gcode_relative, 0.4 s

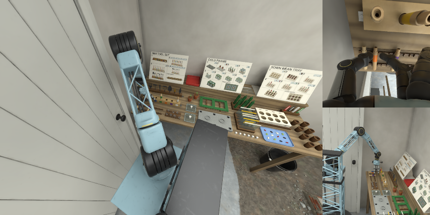R 516 -502 69, -1 6 -100, -98 -21 0, 16, tips 0 -21 176, 30 122 160, 0 19 178, -30 116 165. Base. Head -63 49. Camera -24 133 874, 30 -59 -75, -89 -45 0

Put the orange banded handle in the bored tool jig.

G91 G1 X0.7 Y-0.4 Z-2.0 A0.4 B0.1 C-0.1 S16.8
